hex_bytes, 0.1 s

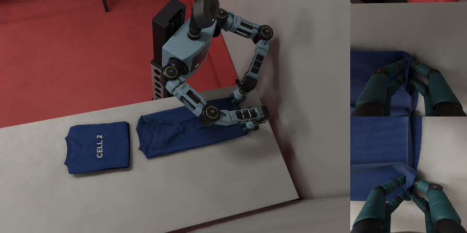R 500 1344 477, -8 100 -2, 97 9 24, 0, tips 18 -10 131, 19 6 131, -19 6 132, -19 -9 131. L 449 1343 659, -8 100 -3, 97 9 24, 0, tips 18 6 132, 19 -9 132, -19 -10 132, -19 6 132. Base. Camera 1362, 5 93 38, 100 -5 0

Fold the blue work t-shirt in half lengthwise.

7FE7FC7D1800800800FFF8008008008008008008008008008008008008017F97D5800800800FFF800800800800800800800800800800800800800800800
